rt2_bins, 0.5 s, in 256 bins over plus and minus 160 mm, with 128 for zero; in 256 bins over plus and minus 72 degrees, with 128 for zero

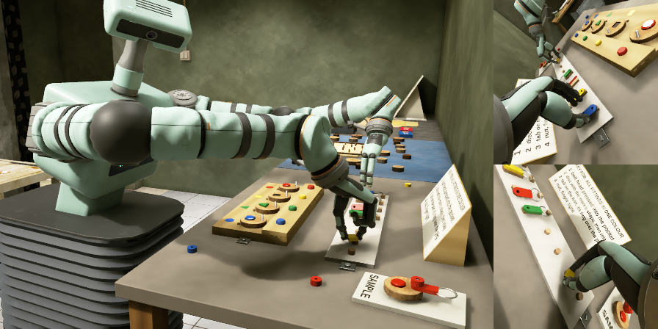R 699 -125 827, -1 0 -100, 91 42 -1, 7, tips 13 24 105, 13 50 106, 5 36 61. L 692 174 849, -1 0 -100, 0 100 0, 25, tips 13 -20 105, 20 -58 105, 5 -58 105. Base. Camera 776 -846 1118, -35 91 -23, 93 37 1

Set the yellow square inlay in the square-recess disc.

0 126 130 144 128 128 133 255 128 128 128 128 128 128 128 128 127 128 128 128 128 128 128 175 128 128 128 128 128 128 128 128 128 128 128 128
